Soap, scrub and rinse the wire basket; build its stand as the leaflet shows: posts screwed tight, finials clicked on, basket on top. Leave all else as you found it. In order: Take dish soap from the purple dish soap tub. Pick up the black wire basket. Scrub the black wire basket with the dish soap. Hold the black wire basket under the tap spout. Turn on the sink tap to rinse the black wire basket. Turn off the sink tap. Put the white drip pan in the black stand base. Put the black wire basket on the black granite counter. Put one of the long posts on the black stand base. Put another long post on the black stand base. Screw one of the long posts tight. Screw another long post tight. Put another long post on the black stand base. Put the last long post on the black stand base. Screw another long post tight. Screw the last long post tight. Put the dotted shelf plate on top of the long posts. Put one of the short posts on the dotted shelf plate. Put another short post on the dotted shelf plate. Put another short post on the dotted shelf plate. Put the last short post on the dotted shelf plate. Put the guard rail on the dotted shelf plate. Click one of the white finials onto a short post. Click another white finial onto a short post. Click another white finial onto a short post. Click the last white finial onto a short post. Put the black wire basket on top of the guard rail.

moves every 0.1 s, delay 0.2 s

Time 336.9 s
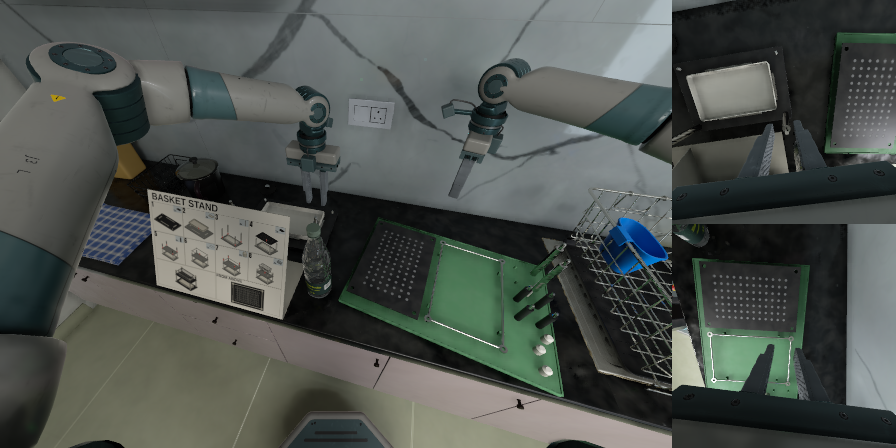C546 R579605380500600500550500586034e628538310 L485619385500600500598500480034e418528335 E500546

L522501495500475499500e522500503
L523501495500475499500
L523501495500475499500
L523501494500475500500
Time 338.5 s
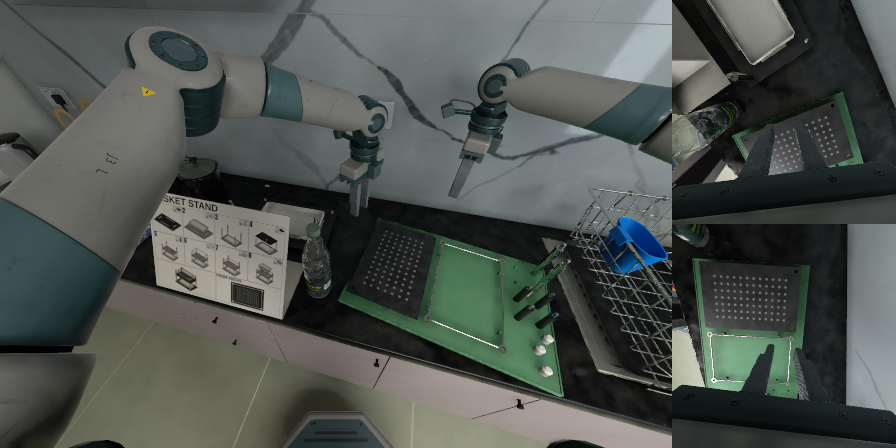C546 R578605380500600500550500586034e628538310 L516622379500600500557500582034e447525335 E500546

L518501495501479500500
L514500496501486500500
L509500497500509499500
L504500498500534499500e503512503
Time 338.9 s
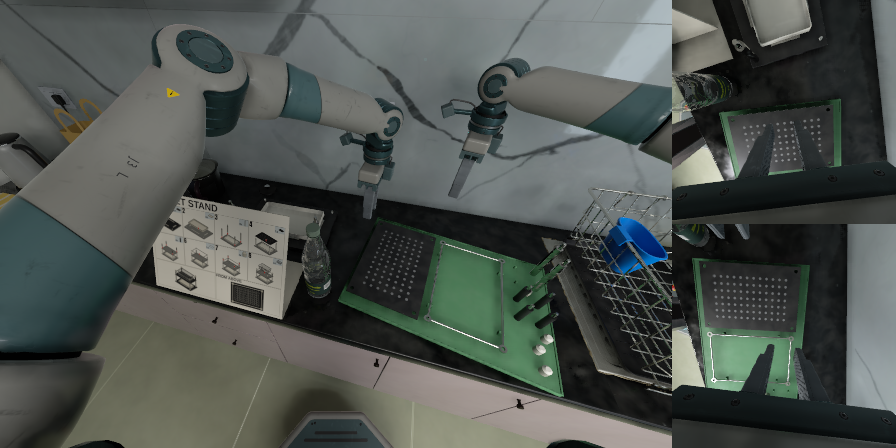C546 R578605380500600500550500586034e628538310 L522622378500600500535500594034e454525335 E500546

L500500499500553500500e499515504
L498499499500561500500
L499499498500564500500e498515504
L499499498500561500500
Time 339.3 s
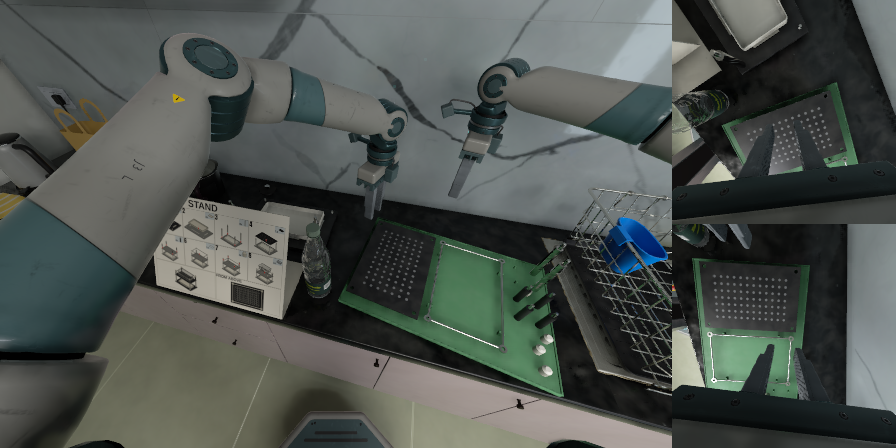C546 R578605380500600500550500586034e628538310 L524623378500600500574500568034e454528335 E500546

L499499498500544500500
L499499499500524500500
hold
hold
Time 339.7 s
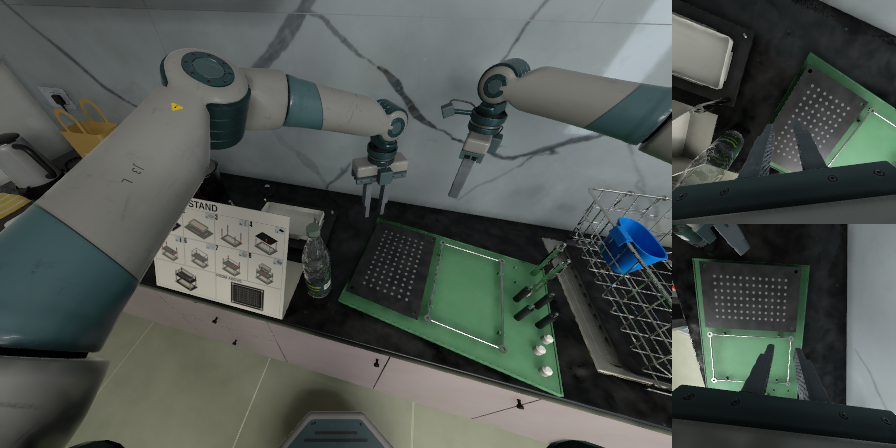C546 R578605380500600500550500586034e628538310 L524623377500600500598500519034e452531336 E500546

hold
hold
B500496496
B499485484
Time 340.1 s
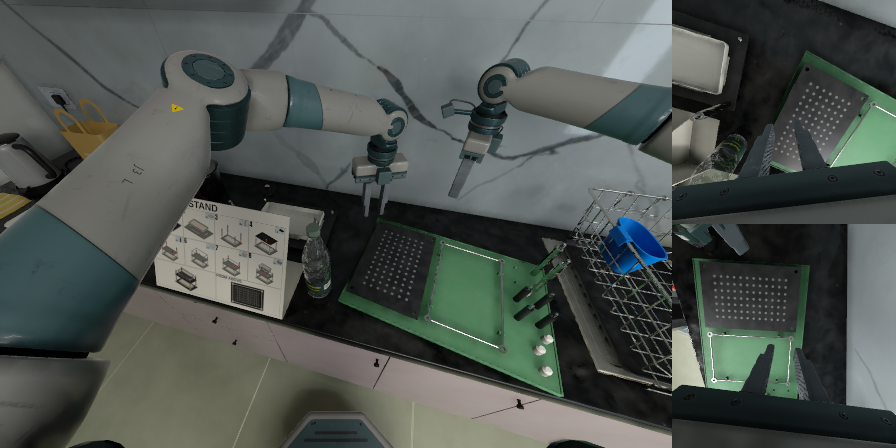C546 R578605380500600500550500586034e628538310 L524623378500600500599500517034e452531336 E500546

B497471469
B495458456
B494451449
B494450448
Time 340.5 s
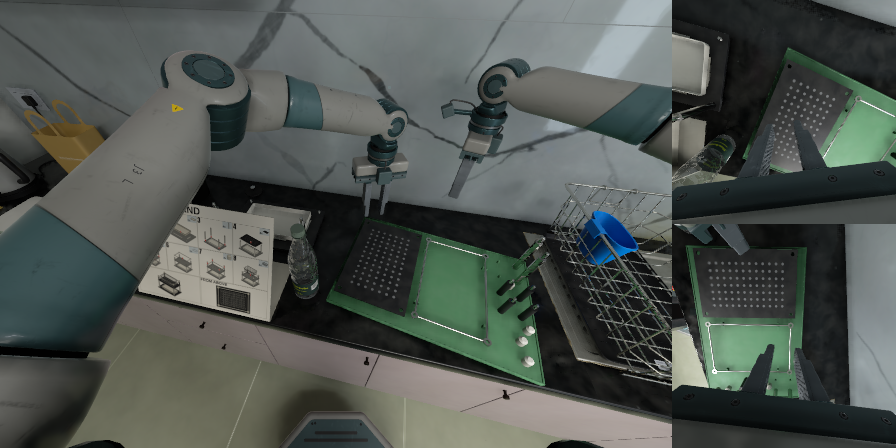C546 R580605379501600500550500586034e631538309 L525623377501600499598499517034e455531336 E500546

B495457454
B496469467
B498485483
B500491489
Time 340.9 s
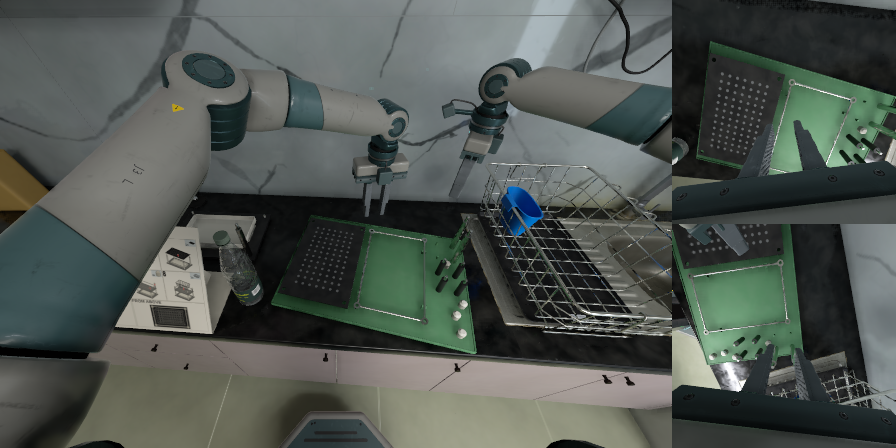C546 R577605380499600500550501586034e624538310 L522623377499600500599501517034e448531336 E500546

L493499500 B503483480
B504468465
B505456453
B505450448
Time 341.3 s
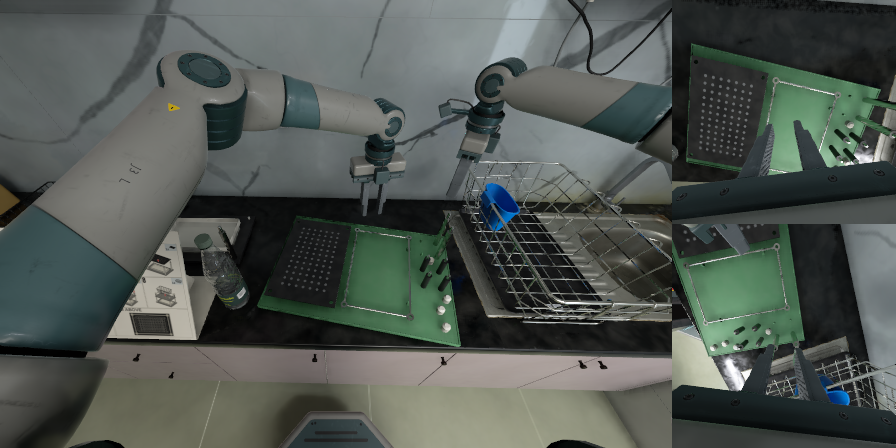C546 R580604380501600500550500587034e629538312 L525622378501600499598499517034e453532335 E500546

B505451449
L496497497501500500500 B504459457
L489497498 B503473471
B501489487
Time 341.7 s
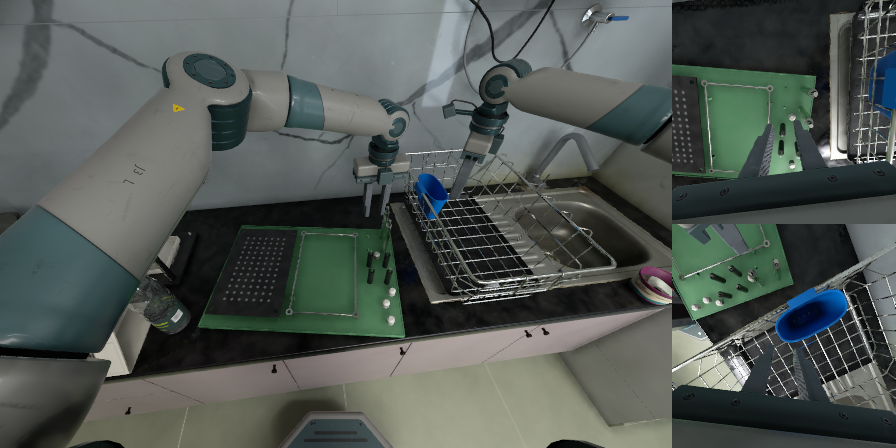C546 R577606379499600500550501586034e625538309 L523623377499600500599501517034e449531336 E500546

hold
hold
hold
hold
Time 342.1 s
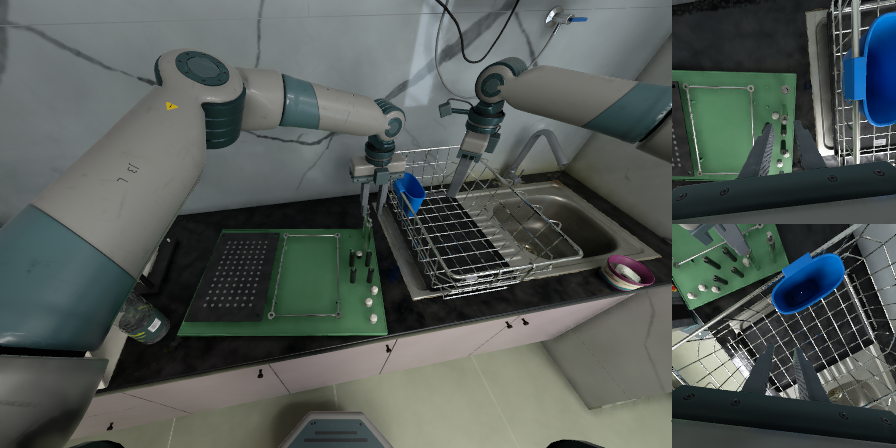C546 R577604380500600500550500587034e628538311 L523622378500600500598500517034e452531336 E500546

L505499498
hold
hold
hold
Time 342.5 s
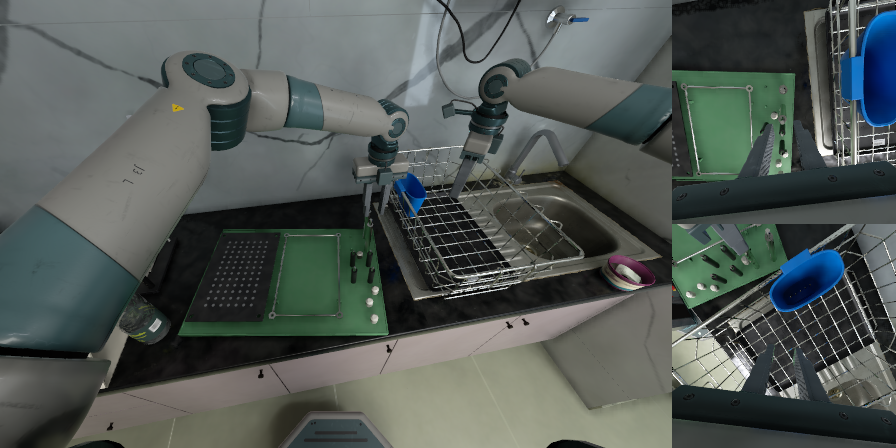C546 R578605380499600500550500586034e627538310 L524623377499600500599500517034e451531336 E500546

hold
hold
hold
L500509499
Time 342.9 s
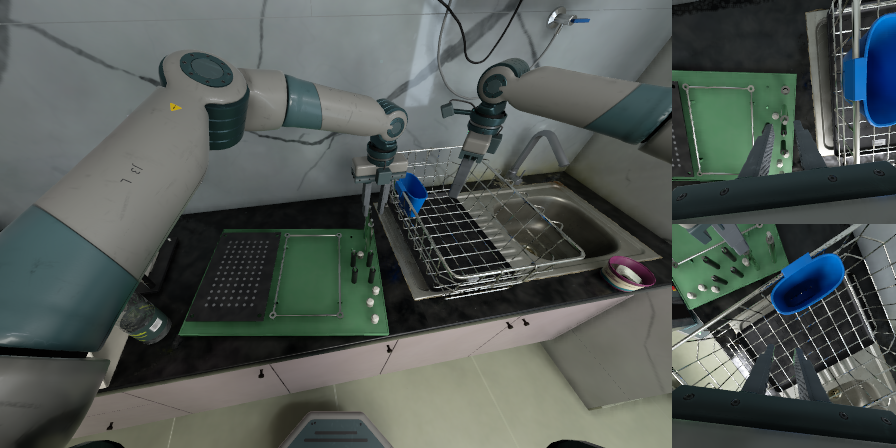C546 R578605380500600500550500587034e628538310 L524622378500600500598500517034e452531336 E500546

L499520500
L498531500
L498535500
L499535499
